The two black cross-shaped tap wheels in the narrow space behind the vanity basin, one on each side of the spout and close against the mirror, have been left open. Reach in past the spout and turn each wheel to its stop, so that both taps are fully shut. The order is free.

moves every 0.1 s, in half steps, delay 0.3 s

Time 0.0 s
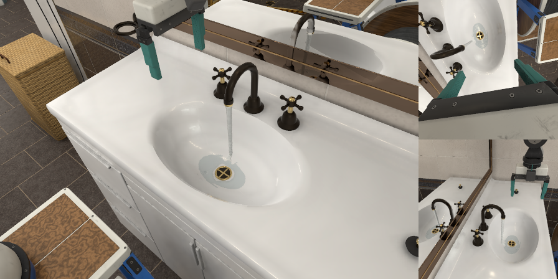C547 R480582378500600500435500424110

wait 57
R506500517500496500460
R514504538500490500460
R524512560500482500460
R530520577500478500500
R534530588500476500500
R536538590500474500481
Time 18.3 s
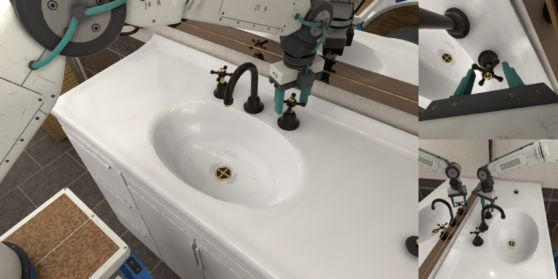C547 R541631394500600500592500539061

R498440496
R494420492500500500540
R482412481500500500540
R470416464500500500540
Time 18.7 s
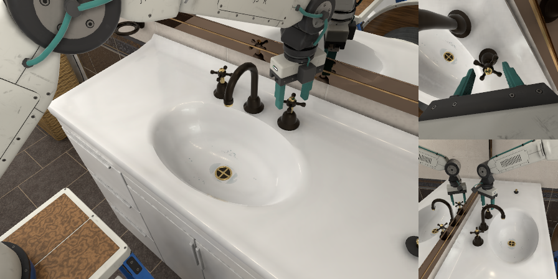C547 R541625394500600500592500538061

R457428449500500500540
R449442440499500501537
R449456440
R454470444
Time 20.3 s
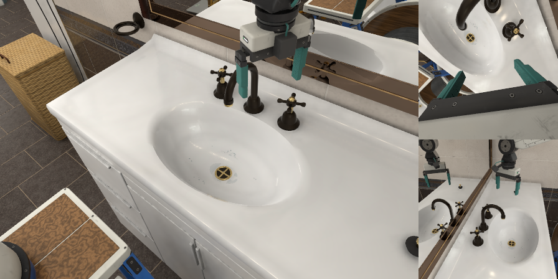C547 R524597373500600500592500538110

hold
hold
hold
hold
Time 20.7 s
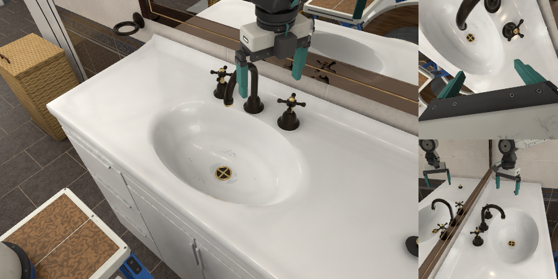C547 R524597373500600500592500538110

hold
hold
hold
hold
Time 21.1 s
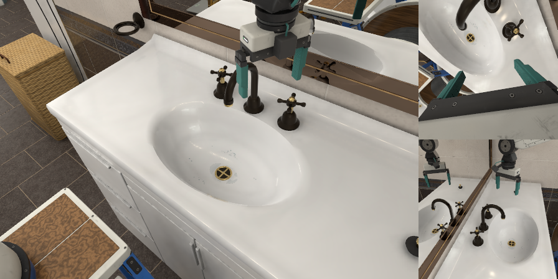C547 R524597373500600500592500538110

done
